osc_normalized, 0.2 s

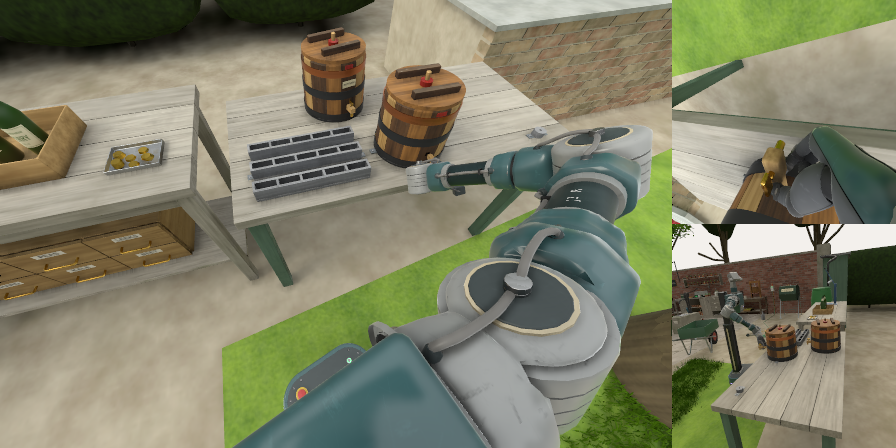R 452 -628 55, 52 -86 -1, -1 0 -100, 2, tips 15 35 124, 16 58 126, 7 45 63, -10 43 56, -22 42 51. Base. Head -31 58. Camera 111 -42 629, 45 -27 -85, -52 -85 0

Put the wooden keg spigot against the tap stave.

[0.019, -0.007, 0.001, -0.006, -0.010, 0.000, 1.00, 0.000, 0.000, 0.000, 0.000, 0.000, 0.000, 0.000, 0.000, 0.000, 0.000, 0.000, 0.000, 0.000, 0.000, 0.000, 0.000, 0.000, 0.000, 0.000, 0.000]
